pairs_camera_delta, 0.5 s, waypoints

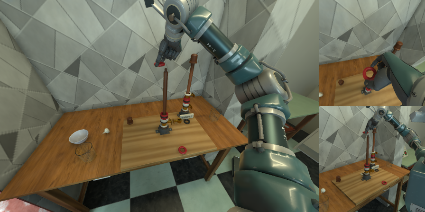R 4 -200 483, -41 62 66, 39 -54 75, 30, tips 15 15 124, 16 74 125, 6 45 62, -10 43 56, -22 42 51. Base. Head -25 35. Camera 609, 0 -81 -58

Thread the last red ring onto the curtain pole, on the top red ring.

position x=+30 y=+1 z=+12 rotation rx=+0.4 ry=+0.7 rz=-0.1 grip=-14 thumb thumb_x=+0 thumb_y=+9 thumb_z=-1 index index_x=+0 index_y=-7 index_z=-1 middle middle_x=+0 middle_y=+0 middle_z=+0 ring ring_x=+0 ring_y=+0 ring_z=+0 little little_x=+1 little_y=-1 little_z=+1 | base forward=+0 left=-1 turn_left=+0.0
